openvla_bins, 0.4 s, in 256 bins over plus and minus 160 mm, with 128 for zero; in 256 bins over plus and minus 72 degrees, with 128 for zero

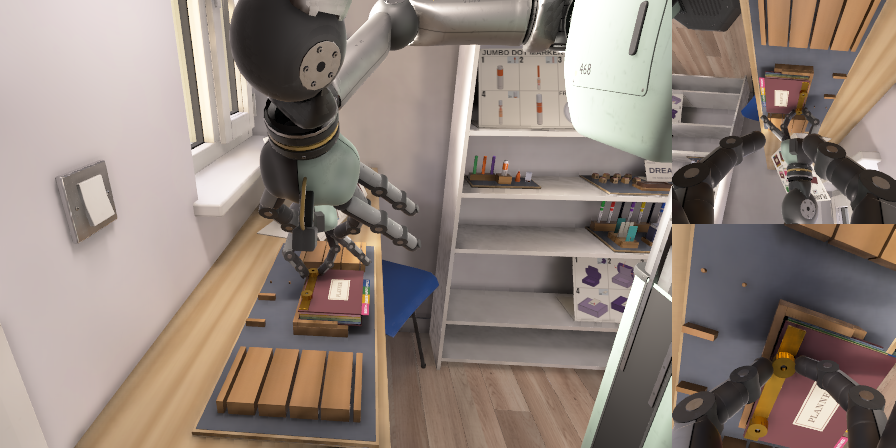R -44 86 788, 0 93 38, 95 -12 30, 16, tips 0 -18 144, 23 102 129, 0 16 146, -23 102 130. L -18 4 467, 6 54 84, -100 -3 9, 30, tips 0 25 145, 23 -103 129, 0 -23 146, -23 -102 129. Base. Camera 455, 0 -92 -38

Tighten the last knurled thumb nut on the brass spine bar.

127 128 127 127 206 160 0 128 138 123 128 121 133 128 114 119 128 122 133 128 128 128 128 128 128 61 128 128 128 128 128 128 128 128 128 128 128 128 128 128 128
